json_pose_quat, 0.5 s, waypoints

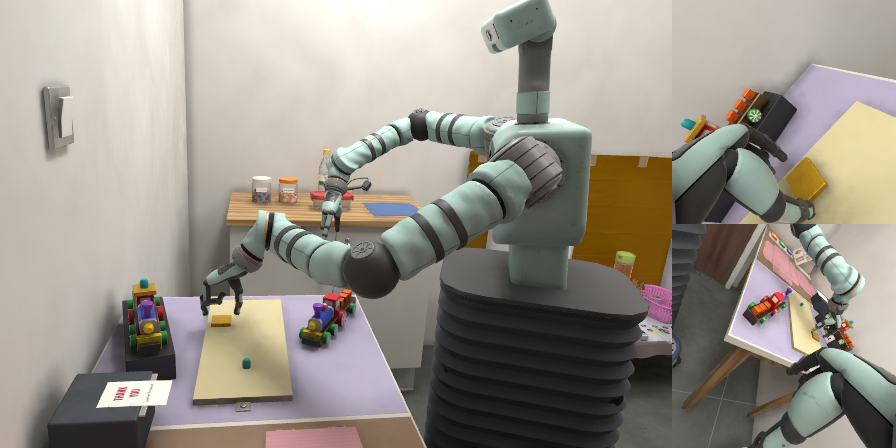R 489 -143 112, 0 -2 -100, 11 99 -2, 61, tips 13 -11 103, 13 89 104, 6 36 62. L 609 257 43, -1 0 -100, -91 -41 0, 34, tips 12 -8 105, 13 -71 106, 5 -37 62. Base. Camera 145 1145 517, 24 -93 -27, -96 -26 5
{"right": {"position": [0.489, -0.143, 0.112], "rotation": [0.000, -0.055, -0.998, 0.010], "gripper": 0.061, "thumb": [0.013, -0.011, 0.103], "index": [0.013, 0.089, 0.104], "middle": [0.006, 0.036, 0.062]}, "left": {"position": [0.609, 0.257, 0.043], "rotation": [0.001, 0.840, -0.543, -0.003], "gripper": 0.034, "thumb": [0.012, -0.008, 0.105], "index": [0.013, -0.071, 0.106], "middle": [0.005, -0.037, 0.062]}, "base": [0.000, 0.000, 0.000]}

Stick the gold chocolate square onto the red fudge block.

{"right": {"position": [0.489, -0.143, 0.113], "index": [0.013, 0.088, 0.104], "middle": [0.006, 0.037, 0.061]}, "left": {"position": [0.609, 0.256, 0.025], "rotation": [0.001, 0.840, -0.543, -0.002]}}
